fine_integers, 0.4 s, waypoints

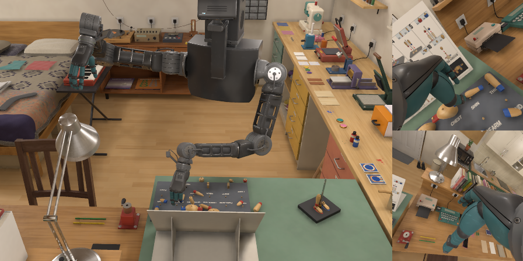R 478 -434 610, 0 0 -100, 100 0 0, 96, tips 15 -12 123, 21 106 124, 4 106 125, -13 107 122. L 494 -84 100, 1 -7 -100, -100 -8 -1, 19, tips 15 -23 124, 15 -70 126, 7 -44 74, -10 -40 66. Base. Camera 1615 354 1186, -82 -25 -52, -29 96 0
47818,-43443,60954,-22211,-22199,16,9600,1496,-1207,12305,2111,10567,12423,396,10634,12532,-1254,10670,12162,49409,-8403,9979,22726,-21005,900,1883,1477,-2328,12434,1502,-7025,12564,667,-4395,7384,-996,-4020,6604,0,0,0

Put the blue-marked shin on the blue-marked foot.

47846,-43421,60962,-22207,-22205,-6,9600,1492,-1200,12307,2112,10562,12425,393,10631,12533,-1256,10666,12164,50038,-8005,9388,22756,-20928,900,1855,1492,-2267,12434,1484,-7050,12565,662,-4392,7389,-994,-4020,6614,-35,-7,-4
